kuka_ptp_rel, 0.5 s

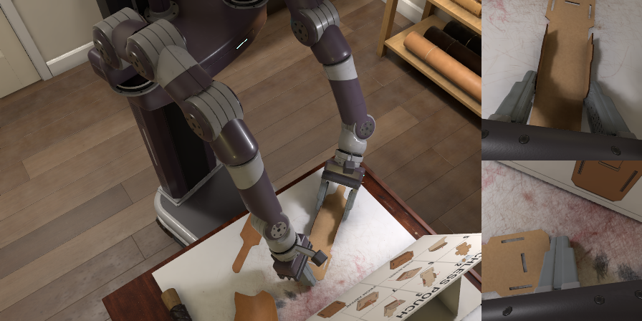R joints 6 68 27 61 98 8 59, 597 -211 785, 42 9 -90, 32 -95 5, 0. L joints -8 64 61 24 83 40 45, 527 -24 788, 22 -67 -70, -95 -31 0, 61. Torso joints 789. Base. Camera 832 -577 1880, -44 38 -81, 73 68 -8

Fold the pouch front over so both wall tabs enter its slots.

R: PTP_REL {A1 -0.82, A2 -3.11, A3 3.37, A4 -0.31, A5 1.67, A6 -0.19, A7 -0.85}
L: PTP_REL {A1 -0.03, A2 -0.01, A3 0.10, A4 -0.04, A5 0.12, A6 -0.03, A7 -0.12}
L: GRIP(58.7)
